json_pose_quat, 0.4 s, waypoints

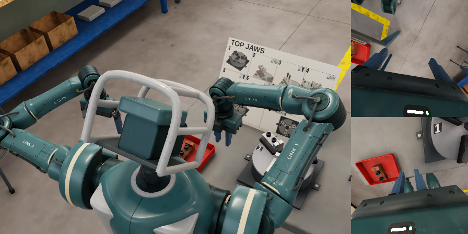R 396 -44 139, 0 0 -100, -20 -98 0, 26. L 318 358 154, -1 0 -100, 0 100 0, 110. Base. Camera -411 -312 1054, 64 34 -68, 39 -92 -9
{"right": {"position": [0.396, -0.044, 0.139], "rotation": [0.001, 0.995, -0.101, 0.002], "gripper": 0.026}, "left": {"position": [0.318, 0.358, 0.154], "rotation": [0.003, 0.000, -1.000, 0.000], "gripper": 0.110}, "base": [0.000, 0.000, 0.000]}

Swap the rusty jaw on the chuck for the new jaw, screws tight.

{"right": {"position": [0.406, 0.070, 0.132], "rotation": [-0.004, 0.995, -0.097, 0.003]}, "left": {"rotation": [0.003, 0.000, -1.000, 0.001]}}
